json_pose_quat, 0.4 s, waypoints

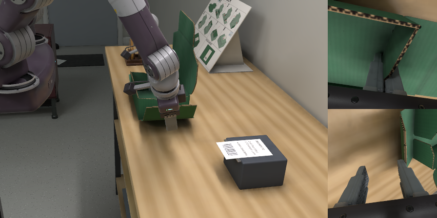R 460 -274 84, 21 47 -86, 1 87 48, 51. L 475 97 21, 7 0 -100, 1 100 0, 6. Base. Camera 245 -1215 571, 19 88 -43, 98 -19 3
{"right": {"position": [0.460, -0.274, 0.084], "rotation": [0.103, 0.032, 0.963, 0.248], "gripper": 0.051}, "left": {"position": [0.475, 0.097, 0.021], "rotation": [0.033, 0.006, 0.999, -0.002], "gripper": 0.006}, "base": [0.000, 0.000, 0.000]}

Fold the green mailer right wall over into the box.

{"right": {"position": [0.459, -0.215, 0.122], "rotation": [0.059, 0.018, 0.978, 0.197], "gripper": 0.066}, "left": {"position": [0.476, 0.097, 0.016], "rotation": [0.041, 0.003, 0.999, 0.000], "gripper": 0.000}}
